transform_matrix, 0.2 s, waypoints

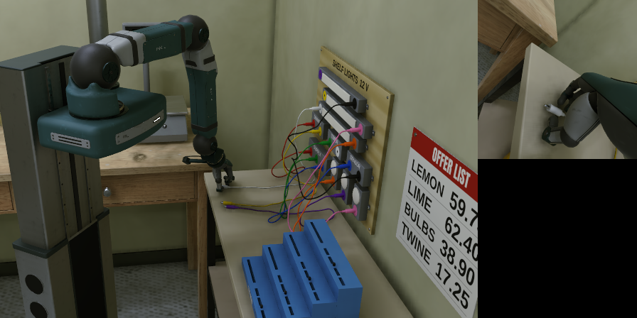R 165 501 -2, 17 0 -99, -1 100 0, 15, tips 17 25 106, 17 68 108, 6 44 74. Base. Camera 879 -1002 854, -37 83 -41, 91 41 2
matrix: -0.985 -0.008 0.172 0.165 -0.009 1.000 -0.002 0.501 -0.172 -0.004 -0.985 -0.002; gripper: 0.015; thumb: 0.017 0.025 0.106; index: 0.017 0.068 0.108; middle: 0.006 0.044 0.074
base: 0.000 0.000 0.000

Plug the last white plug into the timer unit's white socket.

matrix: -0.985 -0.008 0.172 0.165 -0.009 1.000 -0.003 0.501 -0.172 -0.004 -0.985 -0.002; gripper: 0.009; thumb: 0.017 0.030 0.106; index: 0.017 0.063 0.108; middle: 0.007 0.044 0.074
